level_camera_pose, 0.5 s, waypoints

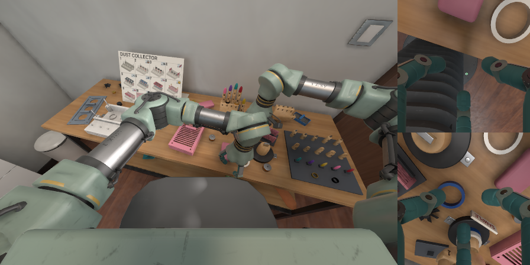R 236 463 380, 0 100 0, -100 0 10, 48, tips 0 -32 146, 28 16 146, -28 16 146. L 139 505 227, 0 100 0, 82 0 57, 48, tips 0 32 146, 28 -16 146, -28 -16 146. Base. Head 0 52. Camera 591, 0 79 61, 100 0 0
R559616345500600500400500510048t500500500i500500500m500500500 L535626307500600500582500557048t500500500i500500500m500500500 B500500500 E500500

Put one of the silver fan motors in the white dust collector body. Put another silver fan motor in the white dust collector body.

R559616345501600500400501510048 B510395501
